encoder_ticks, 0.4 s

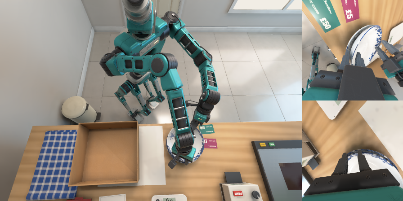R joints 124 -18 148 79 48 38 41, 610 -291 65, 35 -14 -92, -91 -28 -31, 32. L joints 74 -2 -61 64 -110 78 -105, 543 -138 78, 16 -50 -85, 25 -81 53, 21. Torso joints 175. Camera 492 -421 805, -27 31 -91, 72 69 2
3455,1843,3727,2943,2598,2484,2514,32,2896,2020,1358,2774,793,2931,853,21,175

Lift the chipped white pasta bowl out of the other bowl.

3454,1844,3729,2942,2600,2484,2515,32,2895,2021,1358,2776,793,2931,854,0,175
